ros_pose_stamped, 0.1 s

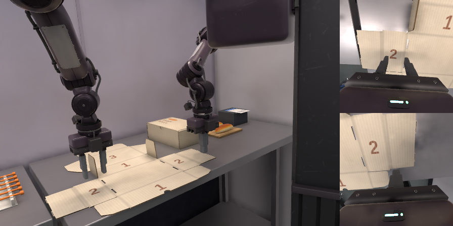R 241 -111 52, 2 -1 -100, -42 -91 0, 0. L 463 195 64, 5 -3 -100, -42 -91 0, 44. Base. Camera -93 692 367, 49 -85 -20, -87 -49 -7
right_pose: {position: {x: 0.2413, y: -0.1115, z: 0.0516}, orientation: {x: 0.977, y: -0.215, z: 0.010, w: 0.004}}
right_gripper: {position: 0.0000}
left_pose: {position: {x: 0.4632, y: 0.1947, z: 0.0636}, orientation: {x: 0.976, y: -0.217, z: 0.029, w: 0.007}}
left_gripper: {position: 0.0441}
base: {forward: 0.0000, left: 0.0000, turn_left: 0.000}

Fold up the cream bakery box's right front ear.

right_pose: {position: {x: 0.2272, y: -0.1115, z: 0.0430}, orientation: {x: 0.977, y: -0.215, z: 0.006, w: 0.003}}
right_gripper: {position: 0.0400}
left_pose: {position: {x: 0.4250, y: 0.2007, z: 0.0508}, orientation: {x: 0.976, y: -0.217, z: 0.021, w: 0.006}}
base: {forward: 0.0002, left: 0.0000, turn_left: 0.000}
